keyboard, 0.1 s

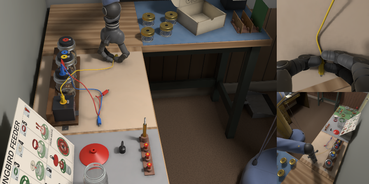R -104 951 1299, -1 100 0, -94 -1 35, 2, tips 0 -15 158, 15 5 159, -15 13 160. Camera 953, 1 66 75, 100 -1 0

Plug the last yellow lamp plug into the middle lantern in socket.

> r6 x2
